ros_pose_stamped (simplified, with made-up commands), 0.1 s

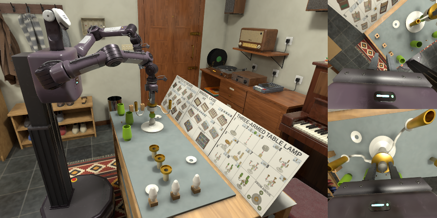R 574 28 218, -1 0 -100, 19 -98 0, 36. L 529 362 370, 17 -11 -98, -53 -85 1, 23. Base. Camera 450 -1202 714, 15 90 -41, 99 -16 1
right_pose: {position: {x: 0.5740, y: 0.0281, z: 0.2176}, orientation: {x: 0.996, y: 0.093, z: -0.004, w: 0.001}}
right_gripper: {position: 0.0358}
left_pose: {position: {x: 0.5288, y: 0.3624, z: 0.3696}, orientation: {x: 0.956, y: -0.273, z: 0.100, w: 0.031}}
left_gripper: {position: 0.0225}
base: {forward: 0.0000, left: 0.0000, turn_left: 0.000}

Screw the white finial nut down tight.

right_pose: {position: {x: 0.5741, y: 0.0285, z: 0.2171}, orientation: {x: 0.952, y: 0.306, z: 0.000, w: 0.000}}
left_pose: {position: {x: 0.5287, y: 0.3625, z: 0.3697}, orientation: {x: 0.956, y: -0.273, z: 0.100, w: 0.031}}
base: {forward: -0.0001, left: -0.0001, turn_left: 0.000}
